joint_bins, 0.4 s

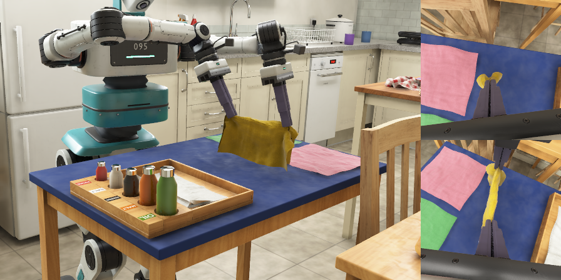R joints 107 -4 -93 95 -102 76 77, 435 157 157, 44 21 -87, 44 -90 0, 2. L joints 95 35 -83 82 77 -96 -109, 594 235 154, 25 12 -96, 44 -90 0, 1. Torso joints 244. Base. Camera 1630 -774 480, -78 56 -26, 57 82 3

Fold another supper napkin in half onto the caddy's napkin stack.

128 128 128 128 128 128 128 2 128 128 128 128 128 128 128 0 128 128 128 126
